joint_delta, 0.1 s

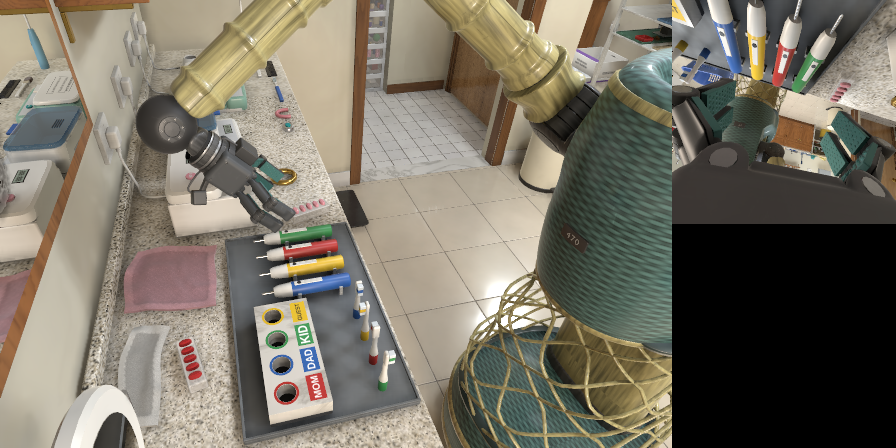R joints 135 14 19 83 -10 -99 20, 704 -196 937, -68 7 -73, -8 -100 -2, 112. Torso joints 446. Camera 826 460 1428, -25 -73 -63, -95 32 1

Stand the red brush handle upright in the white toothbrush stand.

R476511540498489469539500
